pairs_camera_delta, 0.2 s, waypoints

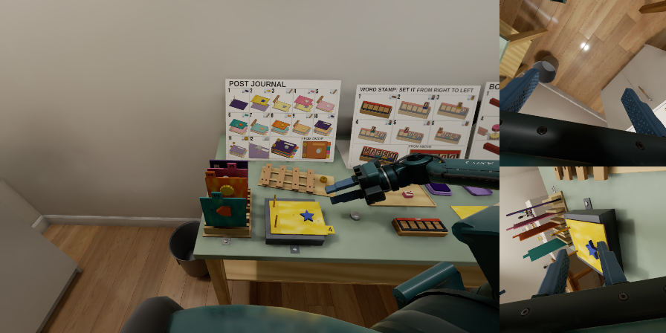R 231 79 586, -86 35 37, 51 67 54, 38. L -414 51 132, 0 74 67, -93 25 -28, 110. Base. Head -22 42. Camera 541, 0 -74 -67

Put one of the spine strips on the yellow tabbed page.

R: position x=-4 y=-17 z=+14 rotation rx=-1.3 ry=+7.6 rz=-6.0 | L: position x=+0 y=+0 z=+0 | base forward=+0 left=+0 turn_left=+0.0
